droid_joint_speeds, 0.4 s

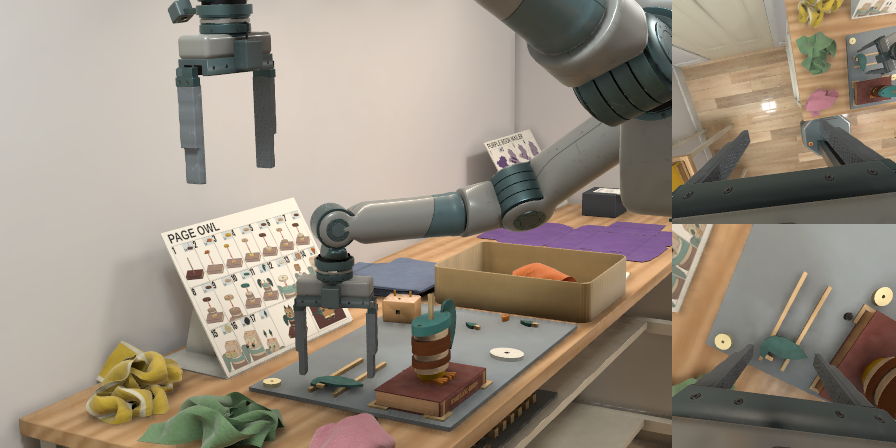R joints 51 4 -61 60 45 -88 -65, 666 -12 49, 0 0 -100, -93 -37 0, 111. L joints -28 126 26 109 119 -74 32, 519 430 483, 0 0 -100, 0 -100 0, 128. Torso joints 883. Base. Camera -331 1461 680, 55 -81 -20, -83 -55 -3

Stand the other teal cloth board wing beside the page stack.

[-0.03, -0.04, -0.01, -0.12, -0.02, 0.10, -0.05, 0.14, 0.00, 0.00, 0.00, 0.00, 0.00, 0.00, 0.00, 0.00, 0.000, 0.000, 0.000, 0.000]
